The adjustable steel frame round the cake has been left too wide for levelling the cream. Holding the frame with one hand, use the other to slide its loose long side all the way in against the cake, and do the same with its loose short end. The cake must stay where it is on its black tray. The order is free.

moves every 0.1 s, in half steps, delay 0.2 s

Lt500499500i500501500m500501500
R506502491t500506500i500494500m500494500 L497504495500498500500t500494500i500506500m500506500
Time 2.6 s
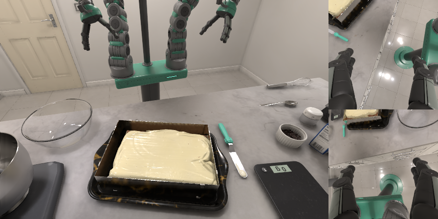C539 R424553435532584456405529486126t500425646i512574647m488574647e399484529 L553551450454584472451502587126t500575645i512426647m488426647e569489530

R513506479498500501500t500512500i500489500m500489500 L493508488500496500500t500488500i500512500m500512500
R527512457497500503500i500489500m500489500 L485514478500494500500t500488500i500512500m500512500
R541518434495500503500t500510499i500490499m500490499 L475520465500490502500t500490500i500511500m500511500
R553522416493500504500t500507500i500489500m500489500 L468528455500486502500t500493500i500511500m500511500
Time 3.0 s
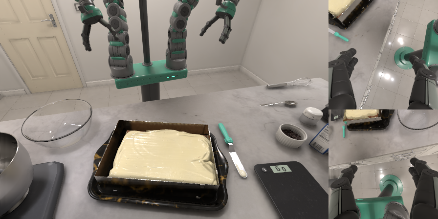C539 R427555431531584455405528486111t500435646i512564647m488564647e401484524 L552552447455584470448502586111t500565646i512437647m488437647e568489529

R557524411493500504500t500506500i500489500m500489500 L462532444498482501500t500495500i500511500m500511500
R558526407493500504500t500505500i500488500m500488500 L457536440498480501500t500495500i500511500m500511500
R559528407493500504500t500506500i500489500m500489500 L457536438498480501500t500494500i500511500m500511500
R560524405491502504500t500507500i500489500m500489500 L457534438498480501500t500493500i500511500m500511500
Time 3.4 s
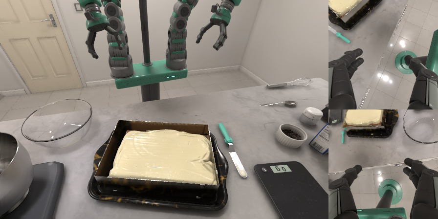C539 R438560412528583452404524485091t500443646i512551647m488551647e410483506 L544559436458584465439502579091t500557646i512449647m488449647e563490522

R560524405491502504500t500508500i500488500m500488500 L457536440498480501500t500492500i500511500m500511500
R558522405489500503500t500509500i500488500m500488500 L457536440495480503500t500491500i500512500m500512500
R558524405490500506500t500509500i500488500m500488500 L457534438495480503500t500491500i500512500m500512500
R558524407491500504500t500509500i500488500m500488500 L457534438498480501500t500491500i500512500m500512500
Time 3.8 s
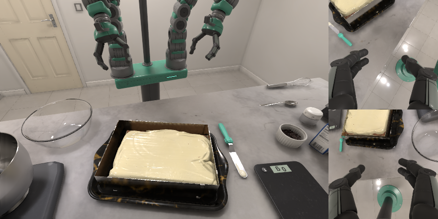C539 R450565392525582448403519484069t500452646i512538647m488538647e422485487 L535567423462583459428502570070t500548646i512462647m488462647e556491513

R558524405491500504500t500508500i500488500m500488500 L458534436498480501500t500491500i500512500m500512500
R558524405489502503500t500511500i500487500m500487500 L458534436496480501500t500490500i500513500m500513500
R558526405491502504500t500512500i500487500m500487500 L460534435496480501500t500488500i500513500m500513500
R558524405491500504500t500512500i500487500m500487500 L458534436498480501500t500488500i500513500m500513500
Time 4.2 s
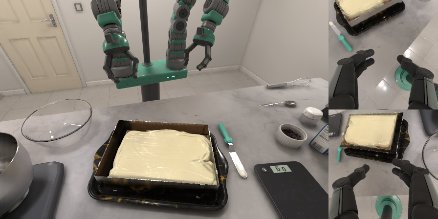C539 R462570373522580444402515483045t500462646i512524647m488524647e435491469 L527574410467582453419502559045t500538646i512476647m488476647e547494502

R556526405491500504500t500513500i500494500m500494500 L458534436497480503500t500487499i500506499m500506499
R554528404491500504500t500513500i500494500m500494500 L458534434495480503500t500486499i500506499m500506499
R554528404491500504500t500513500 L460534435498480501500t500487500
R553530402491500504500t500502499i500497499m500497499 L460534435498480501500t500496500i500501500m500501500
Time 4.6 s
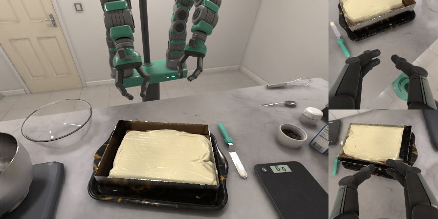C539 R472575356519578441402511483022t500475646i512514647m488514647e445497457 L519580398472581448413502549022t500525646i512486647m488486647e539496493

R550530403491500504500t500508497i500492497m500492497 L461530433496480501500t500494497i500507498m500507498
R550528403491500504500t500504500i500499500m500499500 L462530435498480501500t500497499i500501500m500501500
R550532403491500504500t500505499i500497499m500497499 L466528438498482501500t500494498i500503499m500503499
R545530408491500504500t500511496i500493497m500493497 L472522446496484501500t500487496i500507497m500507497
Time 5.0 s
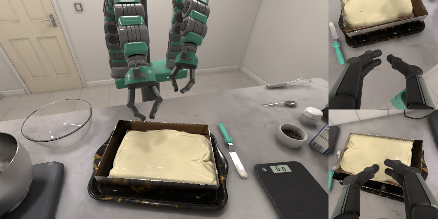C539 R485582333515576437402505483005t500486644i512508645m488508645e457512436 L510588383480580444406501534006t500514644i512491645m488491645e524503478

R539532415491500504500t500501501i500502501m500502501 L476520453496488501500t500480490i500515493m500515493
R532528426491500502500t500503500i500499500m500499500 L481518460498490501500t500503502i500497501m500497501
R525522438494500501500t500496503i500506502m500506502 L483514467500490502500t500501501i500500501m500500501
R518516453496500501500 L488508474498492501500t500508504i500493503m500493503
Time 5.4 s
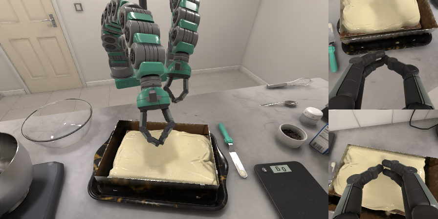C539 R494588316513574433402501483000t500490644i512507646m488507646e460529420 L505592372485579441403501525000t500504641i512497643m488497643e515508470

R514512466496500501500 L490506483t500504503
R507506481 L494504490500498502500
hold
L500502500
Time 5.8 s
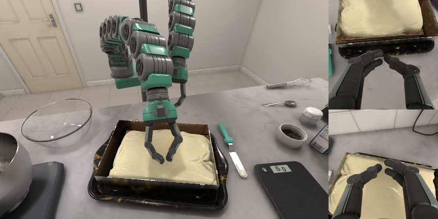C539 R497591308512572432402500483005t500488646i512511646m488511646e460537412 L503594368487579440402500521004t500511645i512491646m488491646e512510467

hold
hold
hold
R500504492 L494516499
R503508480e502516482 L489532495
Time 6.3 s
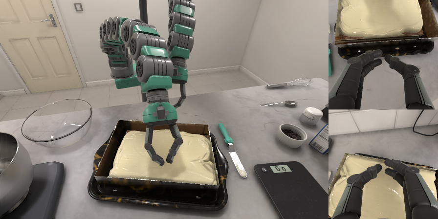C539 R497591308512572432402500483005t500488646i512511646m488511646e460537412 L503594368487579440402500521005t500512646i512490646m488490646e512510467

R504516458e506536460 L480550491
R506522442e511558447 L475558486
R502536443e512564451 L468552480
R499540461e510552467 L466536477
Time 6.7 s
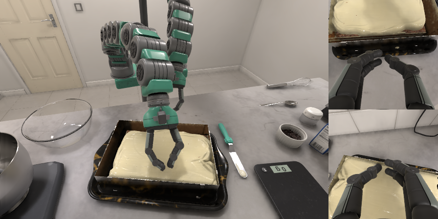C539 R497593302512572432402500483005t500488646i512511646m488511646e461545405 L500602367487579440402500521005t500512646i512490646m488490646e510516463

R499534479 L473520475
R502520492 L486510474
R502510500 L494504472
R499506504 L498500473
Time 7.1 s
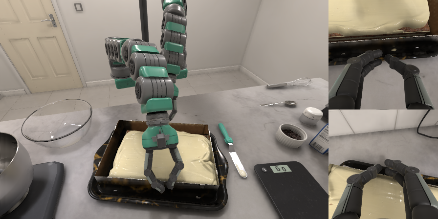C539 R497600295512572432402500483005t500488646i512511646m488511646e462553400 L494608363487579440402500521005t500512646i512490646m488490646e506520459

R499504506m500499500 L499498471498500500500i500499501
R500504508 L497498470
R500504508 L498498473i500498502
R500504508m500498500 L499498477
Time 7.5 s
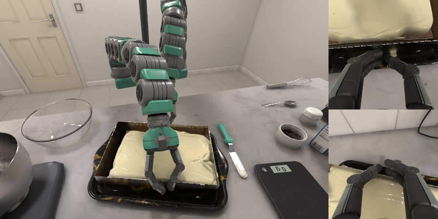C539 R497601295512572431402500482006t500488646i512511646m488512647e462552401 L494609356487579440402500521004t500512646i512491646m488490646e505524453

L500498484i500498502
Rm500497499
Rm500496499 Li500495502
Rm500495498 Li500494502
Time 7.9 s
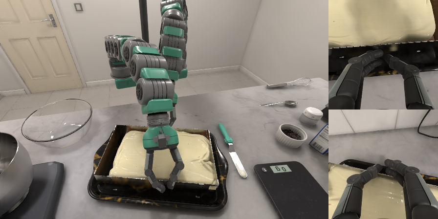C539 R497601296512572432402499482006t500488646i512511646m488513648e462551401 L493609353487579440402500521003t500512646i512492646m488490646e505525452

L499498496i500493502
R500496508501506496500m500495498 L501496504498502500500
R497482512500510492500m500495498 L503490513498504501500i500493503
R487464521499516485500m500495498 L512468519495510503500i500494503
R474452533499524479500 L523444522493514504500i500501500
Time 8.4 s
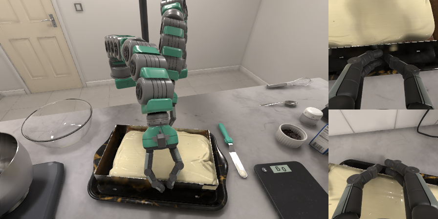C539 R496599296512572431401501485006t500488646i512511646m488512647e462549402 L493608355486579440402500522006t500512646i512487647m488490646e506524453

R456464547499528477500m500498499 L544434506491518504500
R444482554499530477500m500502501 L563438484491520504500i500504498
R437498557499530477500 L581460462491520504500
R436502559500530475500 L586482453490518506500
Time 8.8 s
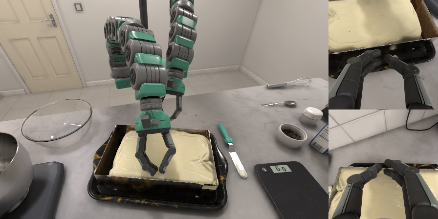C539 R488592305510569428401517503004t500488646i512511646m488508645e460532413 L502596355477574437406499534006t500512646i512488647m488490646e520518457

R434502558500530475500 L587492447488518505500
R434498558499530477500 L585502448491518504500
R435500554501530478500e491472555 L583502448489518503500
R437502555501528478500m500501500 L578502451489516503500
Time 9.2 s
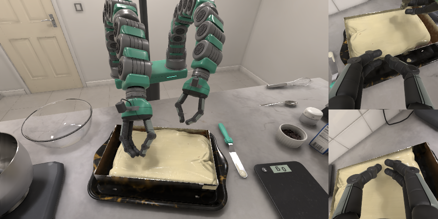C539 R475592318506566425409534523005t500488646i512511646m488510646e456522426 L519593345465569437411498546005t500512646i512489647m488490646e539526449

R437500557500528475500 L573502454491516504500
R439502557500530475500 L568502457491514504500
R439502557502530476500 L556500462491512504500e543570459
R439502555501528478500 L547502468493510504500e540566462
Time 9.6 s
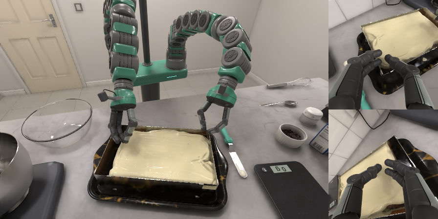C539 R463593328503565424421548538005t500488646i512511646m488510646e454518435 L533593336457565437417499556005t500512646i512489647m488490646e548537442

R442500554499528477500e493484546 L537502474495508503500
R442500552501528480500e495488544 L527500482495506503500
R451500542500524482500e494488534 L517502488498504501500
R461500534499518485500 L514502491498502501500
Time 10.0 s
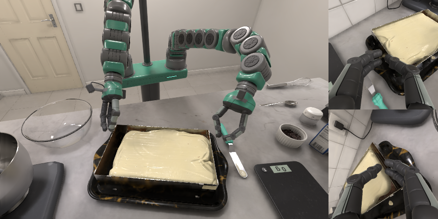C539 R448593341497564423442561553005t500488646i512511646m488511646e451513448 L543593330451561438421500562005t500512646i512489647m488490646e557555433

R474500524500514490500 L506500493
R483500519502510492500 L505500495500502502500
R489502510
hold
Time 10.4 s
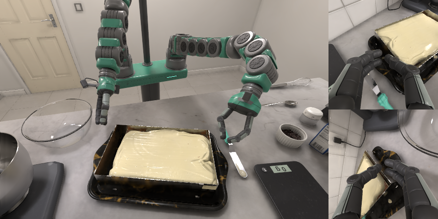C539 R442592347495564423453566558005t500488646i512511646m488511646e449511452 L545593328450561438422500563005t500512646i512489647m488490646e561561431

hold
hold
R500518498 L497516497
R501538494 L494536492
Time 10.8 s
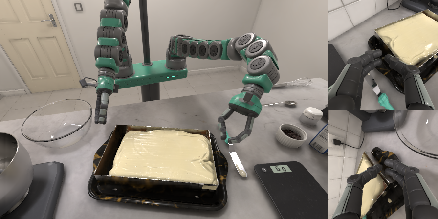C539 R442593348495564424454566559005t500488646i512511646m488511646e449511452 L545593328450560438423500563005t500512646i512489647m488490646e561562431

R504558493 L489558485
R504564491 L490568483
R508556492 L482558488
R514540493 L477536494e474510498
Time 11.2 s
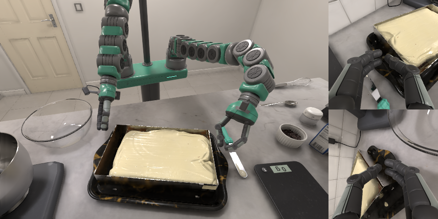C539 R442603346495565424454566559005t500488646i512511646m488511646e449517447 L543604326449560438423500563005t500512646i512489647m488490646e559568429

R522520495 L482516498
R528506496 L490504500
R530500497 Lt500501500
R532500497
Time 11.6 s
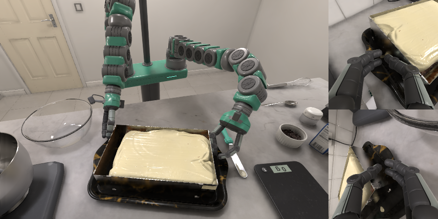C539 R446609345495564424454566559005t500489646i512511646m488511646e453521444 L540609325449560439423500563004t500511646i512489647m488490646e556569428

R532500497t500499500 L494498499
R529500499 L492498498t500503500
R527500498t500498500
R523500499 L492498498t500504500
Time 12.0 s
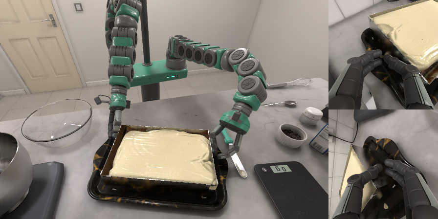C539 R451609344495564424454566559004t500490645i512511646m488511646e457522445 L540609325449560439423500564003t500510645i512489647m488490646e557569428

R515500499
Rt500497501 Lt500505501
Lt500506502
L490498500
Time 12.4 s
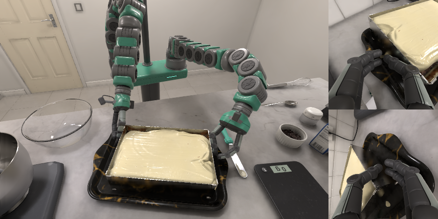C539 R454609344495565424455567559004t500490645i512511646m488511646e461524446 L540609325449560439423500564003t500509644i512489647m488490646e557570428

Lt500506502
Rt500496501 Lt500506501
R504498501t500496502 L492498498
R491494504t500495502 L508494500t500506501
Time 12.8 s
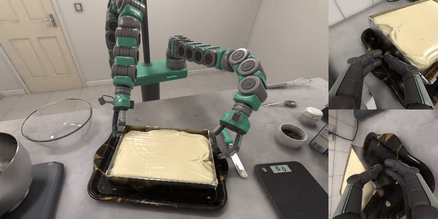C539 R454609344495564424455567559004t500490645i512511646m488511646e461523446 L540609325448560439423500564004t500511646i512489647m488490646e557570428

R477484511 L526484502t500506501
R471456526 L542460514t500503500
R474430539t500502499 L545432525t500497499
R485418544 L542416531t500496499
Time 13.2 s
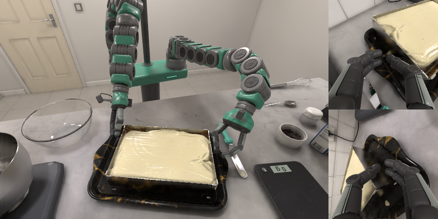C539 R451605347495564424454567559008t500485647i512511646m488511646e457519449 L545605326449560439423500563010t500516646i512489647m488490646e560569429

R494418540 L536418531
R499440529 L525436525t500498500
R500458518t500501500 L517460516500500500500
R500480508 L506482508e505496503
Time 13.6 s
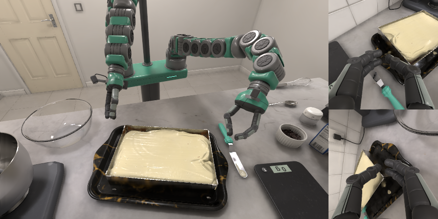C539 R449590354495564424454566559006t500487646i512511646m488511646e456511458 L552590332450560438422500563006t500513645i512489647m488490646e565560433

hold
hold
hold
hold
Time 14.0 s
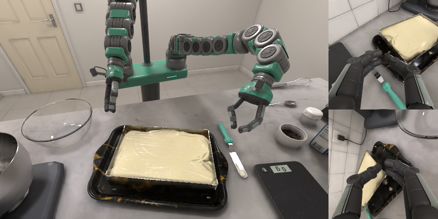C539 R449587356495564424454566559005t500488646i512511646m488511646e456508463 L553587333450560438422500563005t500512646i512489647m488490646e566557434

hold
R496492516t500494500i500506500m500506500 L499492514t500505500i500494500m500494501
R492484533t500489500i500511500m500511500 L496484532t500511500i500489500m500488501
R491476547t500484500i500516500m500516500 L493472548t500516500i500484500m500483500
R491470555t500482500i500518500m500519500 L490470557t500518500i500481500m500481500e470432555
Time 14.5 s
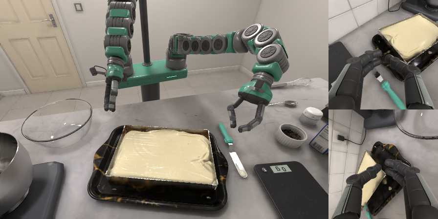C539 R448585359495564424454566559014t500484646i512515646m488515646e455507466 L553585336449560438422500563014t500516646i512485647m488485647e564554437

R489470561t500481500i500519500m500519500 L489470561t500519500i500481500m500481500
R487474561t500481500i500520500m500520500 L487474561t500519500i500480500m500481500e485438560
R490470559t500481500i500520500m500519500 L489470561t500519500i500481500m500481500e489446561
R489472555t500481500i500520500m500520500 L491472555t500519500i500480500m500480500e490458557
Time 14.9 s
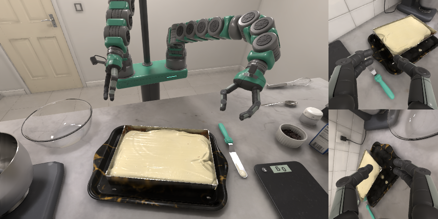C539 R446579371495564423454567559057t500462646i512536647m488536647e453502479 L551579348449560438422500563057t500538646i512464647m488464647e560540449

R491478547t500481500i500519500m500519500 L493478546t500519500i500481500m500480500e504458550
R492484533t500481500i500519500m500519500 L494486534t500520499i500481499m500481499
R496492516t500481500i500517500m500519500 L495490519t500519499i500481499m500485500
Rt500485499i500514499m500511500 L501498506t500514499i500488500m500485499
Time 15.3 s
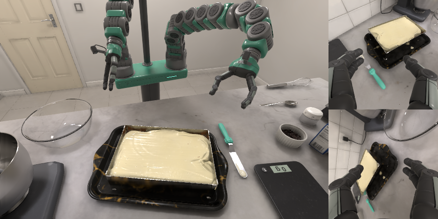C539 R444575381495564424454566559103t500439646i512560647m488559647e451498489 L549575358449560438422500563103t500561646i512441647m488441647e560531460

Rt500493499m500508499 Lt500507500i500491500
Rt500497500i500504500 Lt500503500
R500500500t500499500m500503500 Lm500499500
hold
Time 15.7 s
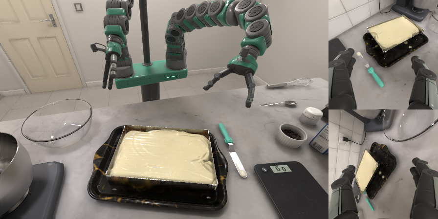C539 R444574382495564424454566559126t500426646i512573646m488572647e452498490 L549574359450560438422500563126t500574645i512426647m488426646e561530461

hold
hold
hold
hold
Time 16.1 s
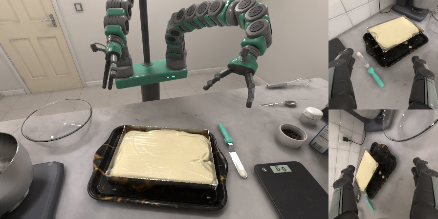C539 R444574382495564424454566559126t500425646i512574647m488574647e452498490 L549574359450560438422500563126t500575645i512426647m488426646e561530461

hold
hold
hold
hold
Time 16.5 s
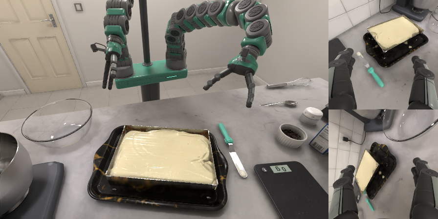C539 R444574382495564424454566559126t500425646i512574647m488574647e452498490 L549574359450560438422500563126t500575645i512426647m488426646e561530461

done
